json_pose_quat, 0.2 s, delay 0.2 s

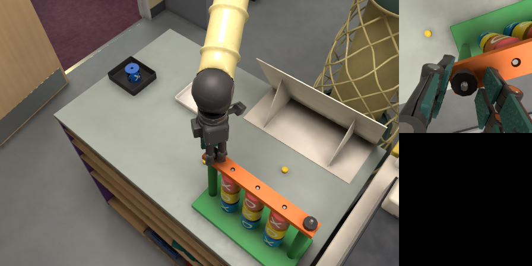R 980 -284 271, 0 0 -100, 71 70 0, 38. Camera 1402 -37 1045, -48 -32 -82, -52 85 -3
{"arm": {"position": [0.980, -0.284, 0.271], "rotation": [0.000, -0.385, -0.923, 0.002], "gripper": 0.038}}

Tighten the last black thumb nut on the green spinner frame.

{"arm": {"position": [0.981, -0.285, 0.270], "rotation": [0.000, -0.220, -0.975, 0.002]}}
